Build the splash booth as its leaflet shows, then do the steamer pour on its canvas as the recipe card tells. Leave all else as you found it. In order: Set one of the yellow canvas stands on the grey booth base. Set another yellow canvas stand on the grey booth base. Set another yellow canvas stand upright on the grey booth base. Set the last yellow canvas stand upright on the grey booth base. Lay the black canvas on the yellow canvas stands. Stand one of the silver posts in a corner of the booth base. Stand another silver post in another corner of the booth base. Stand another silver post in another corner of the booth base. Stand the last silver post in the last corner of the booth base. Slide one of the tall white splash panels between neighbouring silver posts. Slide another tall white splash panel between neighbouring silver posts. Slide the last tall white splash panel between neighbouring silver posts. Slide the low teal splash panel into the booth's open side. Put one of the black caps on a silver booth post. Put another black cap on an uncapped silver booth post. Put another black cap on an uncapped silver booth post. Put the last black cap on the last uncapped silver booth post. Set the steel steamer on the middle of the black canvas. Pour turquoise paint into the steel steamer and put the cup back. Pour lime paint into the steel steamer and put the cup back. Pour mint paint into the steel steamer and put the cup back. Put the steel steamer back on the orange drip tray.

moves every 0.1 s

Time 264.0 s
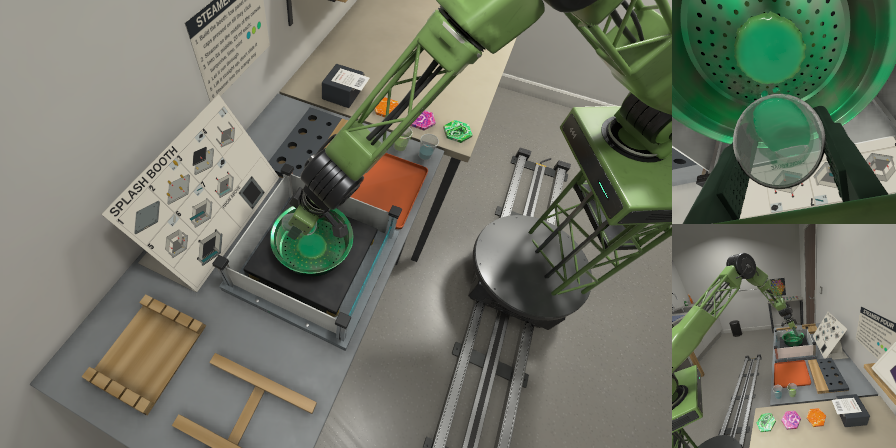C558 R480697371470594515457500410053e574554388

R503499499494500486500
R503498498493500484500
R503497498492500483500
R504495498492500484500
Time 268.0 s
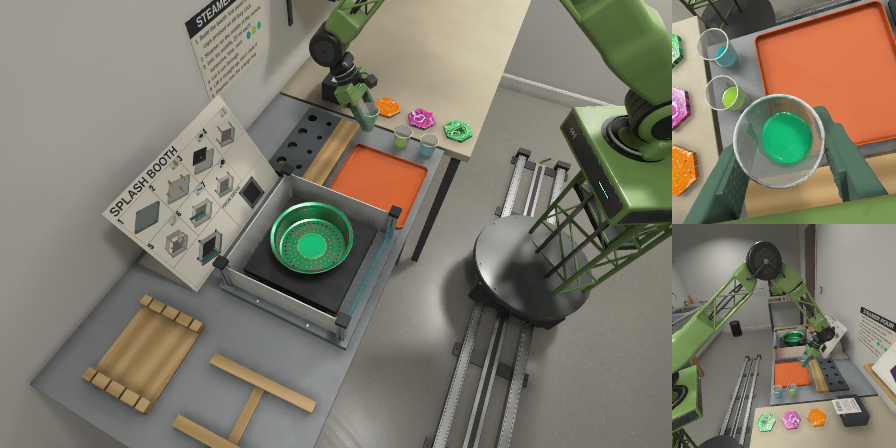C558 R530698461549584476457500410053e569553461

R519528543499500498500
R519530541500500498500
R516531534500500498500
R512531526
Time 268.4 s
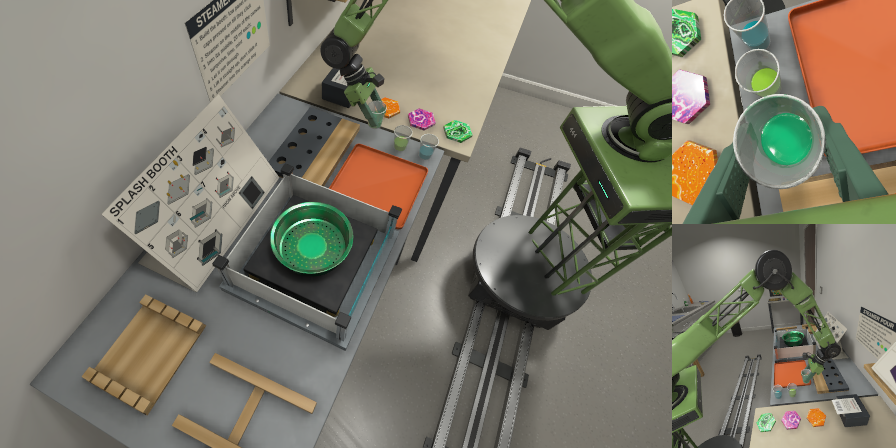C558 R538711477551582475457500410053e566561475

R506535514500499499500
R502536505
R499533500
R500526500
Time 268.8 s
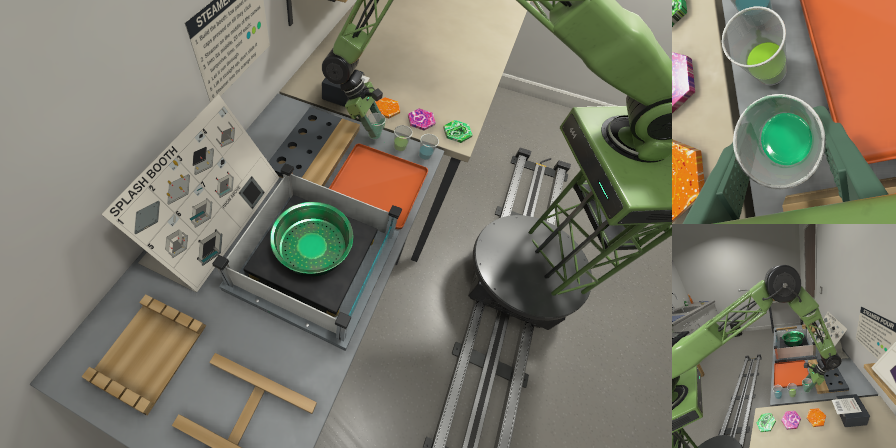C558 R539726480552582475457500410053e560572479

R500517500
R500511499
R500505499
R500501500
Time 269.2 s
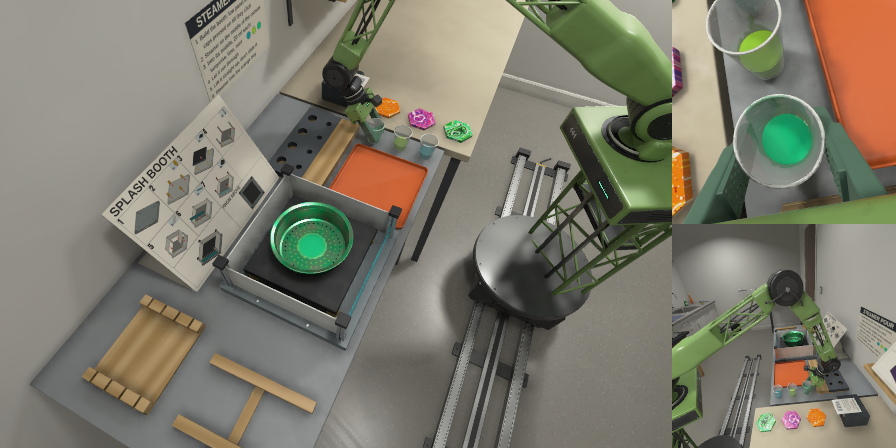C558 R539730479552582476457500410053e558576480

hold
hold
hold
hold
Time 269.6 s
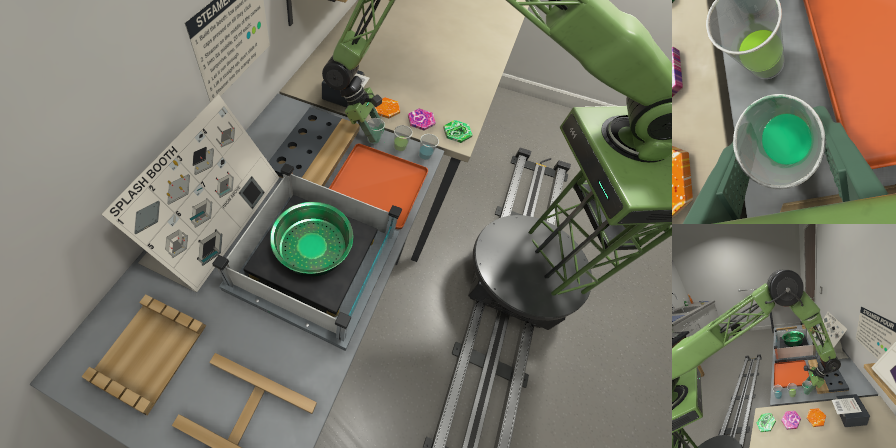C558 R539730480552582475457500410053e558576480

hold
R500500500500500500519
hold
hold
